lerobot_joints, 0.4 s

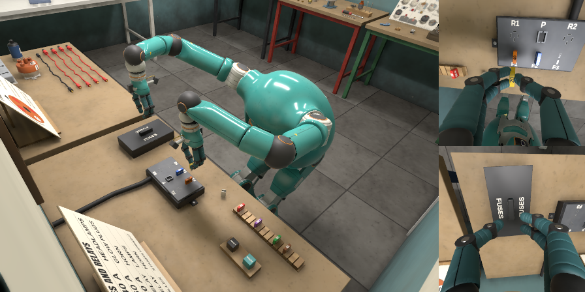R joints 138 76 -84 85 -67 98 121, 562 -254 951, -1 8 -100, -17 98 8, 27, tips 0 -23 146, 12 22 147, -12 22 147. L joints 135 52 -75 88 -74 104 -15, 529 83 928, -1 8 -100, 13 -99 -8, 2, tips 0 11 144, 12 -9 146, -12 -9 146. Torso joints 298. Base. Camera 906 717 1641, -46 -60 -65, -82 57 6
{"right_j1.pos": 138.2, "right_j2.pos": 76.2, "right_j3.pos": -84.5, "right_j4.pos": 85.4, "right_j5.pos": -67.3, "right_j6.pos": 98.5, "right_j7.pos": 121.4, "right_grip.pos": 22, "right_thumb_x.pos": 0.0, "right_thumb_y.pos": -22.5, "right_thumb_z.pos": 145.6, "right_index_x.pos": 11.5, "right_index_y.pos": 21.7, "right_index_z.pos": 146.6, "right_middle_x.pos": -11.5, "right_middle_y.pos": 21.7, "right_middle_z.pos": 146.6, "left_j1.pos": 135.1, "left_j2.pos": 51.9, "left_j3.pos": -74.7, "left_j4.pos": 88.1, "left_j5.pos": -74.1, "left_j6.pos": 104.1, "left_j7.pos": -14.6, "left_grip.pos": 2, "left_thumb_x.pos": 0.0, "left_thumb_y.pos": 10.6, "left_thumb_z.pos": 144.5, "left_index_x.pos": 11.5, "left_index_y.pos": -9.0, "left_index_z.pos": 145.9, "left_middle_x.pos": -11.5, "left_middle_y.pos": -8.5, "left_middle_z.pos": 146.1, "t1.pos": 298.3, "forward.pos": 0.0, "left.pos": 0.0, "turn_left.pos": 0.0}

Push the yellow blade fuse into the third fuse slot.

{"right_j1.pos": 138.3, "right_j2.pos": 76.2, "right_j3.pos": -84.4, "right_j4.pos": 85.4, "right_j5.pos": -67.3, "right_j6.pos": 98.5, "right_j7.pos": 121.4, "right_grip.pos": 22, "right_thumb_x.pos": 0.0, "right_thumb_y.pos": -22.8, "right_thumb_z.pos": 145.6, "right_index_x.pos": 11.5, "right_index_y.pos": 21.9, "right_index_z.pos": 147.0, "right_middle_x.pos": -11.5, "right_middle_y.pos": 21.9, "right_middle_z.pos": 147.0, "left_j1.pos": 137.8, "left_j2.pos": 35.1, "left_j3.pos": -77.0, "left_j4.pos": 69.0, "left_j5.pos": -76.4, "left_j6.pos": 102.9, "left_j7.pos": -17.3, "left_grip.pos": 0, "left_thumb_x.pos": 0.0, "left_thumb_y.pos": -17.3, "left_thumb_z.pos": 127.5, "left_index_x.pos": 11.5, "left_index_y.pos": 12.3, "left_index_z.pos": 134.6, "left_middle_x.pos": -11.5, "left_middle_y.pos": 13.9, "left_middle_z.pos": 134.5, "t1.pos": 298.1, "forward.pos": 0.0, "left.pos": 0.2, "turn_left.pos": 0.0}
